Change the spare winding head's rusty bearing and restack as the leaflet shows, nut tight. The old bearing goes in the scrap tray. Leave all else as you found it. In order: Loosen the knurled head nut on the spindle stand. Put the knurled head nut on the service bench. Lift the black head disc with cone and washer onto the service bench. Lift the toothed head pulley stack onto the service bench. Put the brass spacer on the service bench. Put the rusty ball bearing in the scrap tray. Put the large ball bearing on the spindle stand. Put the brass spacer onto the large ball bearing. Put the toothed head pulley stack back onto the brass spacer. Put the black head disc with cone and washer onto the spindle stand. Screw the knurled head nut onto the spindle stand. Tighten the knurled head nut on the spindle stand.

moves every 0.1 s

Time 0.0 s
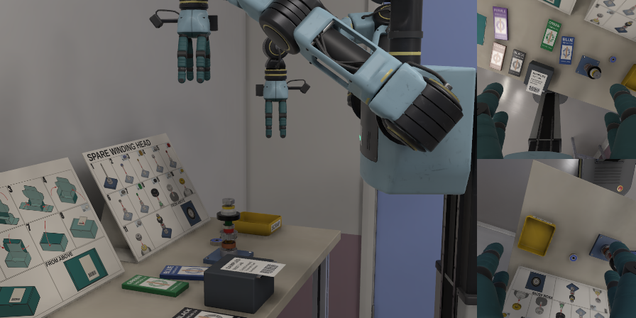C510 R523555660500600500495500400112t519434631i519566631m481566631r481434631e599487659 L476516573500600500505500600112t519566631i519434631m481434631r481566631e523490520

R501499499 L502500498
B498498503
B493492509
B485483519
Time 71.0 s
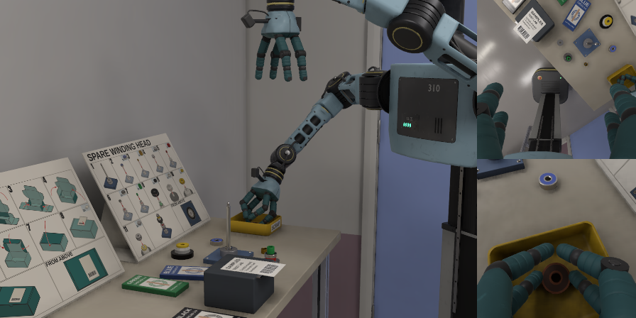C510 R507622677456574450425500566005t519489629i519510628m481522631r481476631e583533734 L521516586500600500457500590112t519566631i519434631m481434631r481566631e588490562

Rt500499501i500503501m500488497r500512497
R501499499500499500500t500497500i500503500m500492497r500508497
Rt500490501i500510502m500500499r500501499
Rt500484501i500516502m500506499r500496499
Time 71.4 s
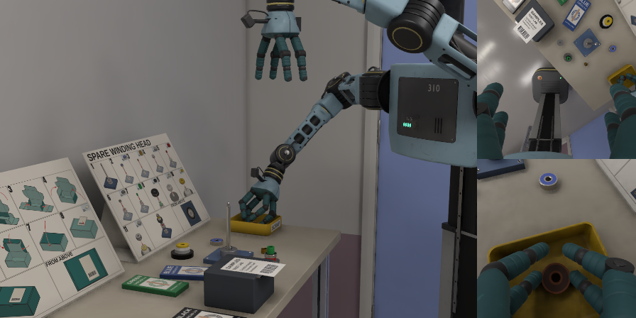C510 R507622677456574450425500566018t519482630i519516630m481523631r481475631e583533734 L521516586500600500457500590112t519566631i519434631m481434631r481566631e588490562

R502497499500500500500i500515502m500507500r500495500
R502489499m500506500
R500480497500499500500m500503500
R491473487500496500500r500499500
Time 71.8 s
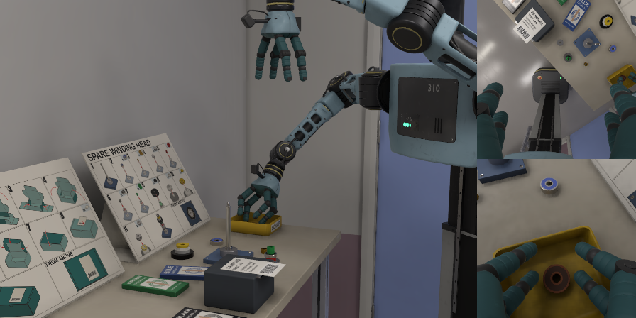C510 R507618677456574449424500565040t519472631i519528631m481529631r481471631e585532735 L521516586500600500457500590112t519566631i519434631m481434631r481566631e588490562

R481472473500491500500
R470479459500486500500
R462489450500482500500
R459499445500481500500
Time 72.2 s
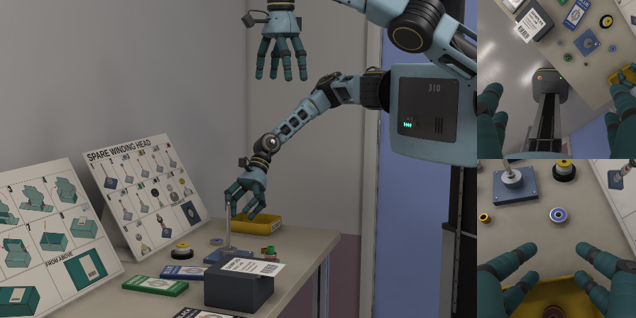C510 R499613666464575444417501555041t519472631i519529631m481529631r481471631e574532732 L521516586500600500457500590112t519566631i519434631m481434631r481566631e588490562

R459506446500481501500
R466508453500485501500
R475508463500490501500
R486506477
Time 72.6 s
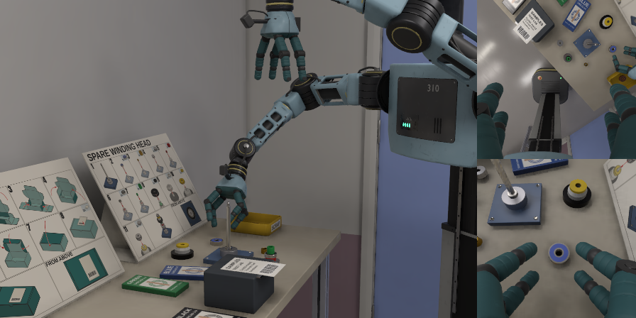C510 R486616649475575438408501538041t519472631i519529631m481529631r481471631e554533723 L521516586500600500457500590112t519566631i519434631m481434631r481566631e588490561

R494503488500498501500
hold
hold
hold
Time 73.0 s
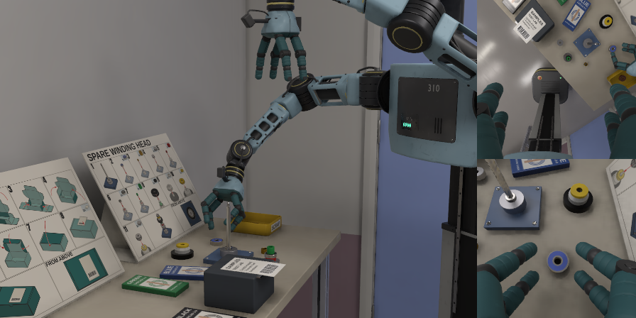C510 R485616648475574438407500537041t519472631i519529631m481529631r481471631e550533720 L521515586500600500457500590112t519566631i519434631m481434631r481566631e588490562

hold
R499505495t500498500i500501500m500501500r500499500
R497511490
R496515487
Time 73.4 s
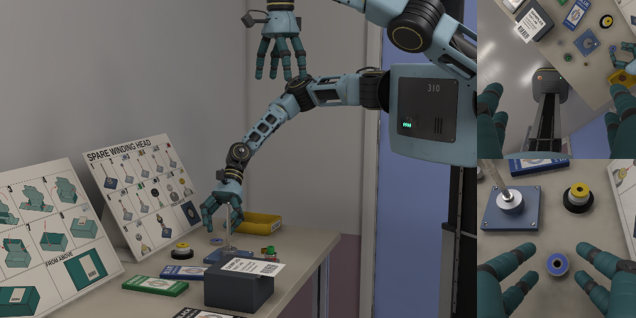C510 R484619646475574438407500537043t519470631i519529631m481529631r481471631e549533719 L521515586500600500457500590112t519566631i519434631m481434631r481566631e588490561

R495515486i500501500m500501500r500499500
R496513488
R498509491
R500505495
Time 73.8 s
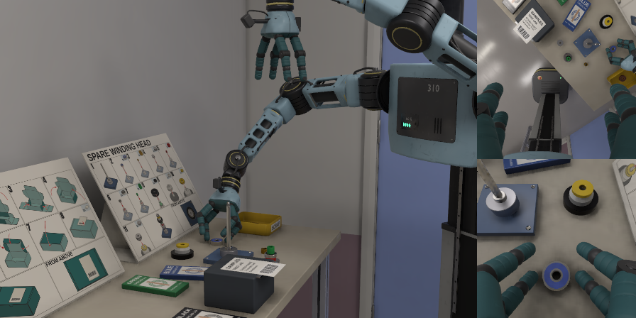C510 R482623642475574438407500537044t519470631i519530631m481530631r481470631e545535715 L521516586500600500457500590112t519566631i519434631m481434631r481566631e588490562

hold
hold
hold
Rt500505500i500494500m500494500r500506500
R501499499500499500500t500511500i500488500m500488500r500512500
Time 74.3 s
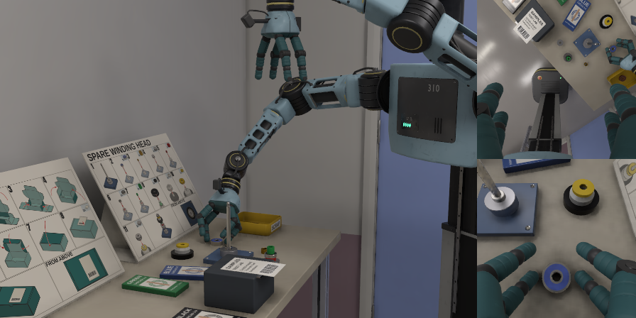C510 R482623642475574438407500537040t519472631i519528631m481528631r481472631e544536714 L521516586500600500457500590112t519566631i519434631m481434631r481566631e588490562

Rt500511500r500512500
R501499499500500500500t500508500r500508500
Rt500500499i500498499m500496499r500504499
R502497499t500501498i500494497m500490496r500510496
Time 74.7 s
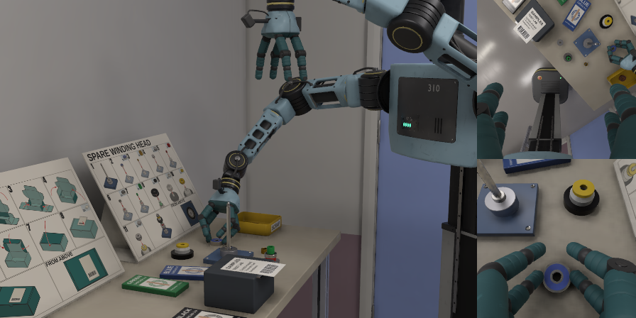C510 R482623642475574438407500537022t519480630i519519631m481523632r481477632e544536714 L521515586500600500457500590112t519566631i519434631m481434631r481566631e588490562

R502489498t500505497i500489495m500484494r500516494
R502478496e505496506
R505463489t500504499e508492509
R507451480i500497499
